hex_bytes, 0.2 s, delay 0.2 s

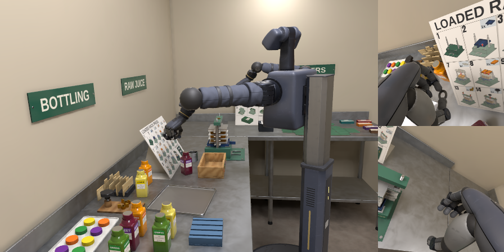R 341 246 2004, 0 100 0, -90 0 43, 52, tips 15 13 124, 21 80 125, 4 80 125, -13 81 122, -27 83 109. L -102 394 1488, -4 100 8, 92 0 40, 6, tips 18 -32 107, 18 -61 108, 7 -45 64, -10 -42 57, -22 -41 52. Base. Camera 1414, -1 21 98, 100 5 0

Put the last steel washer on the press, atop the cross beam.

80080080080080080074F8008008008008008008008008008008008008008008009C299F7B37C98289E4FFF800800800800800800800800800800800800800800800800800800
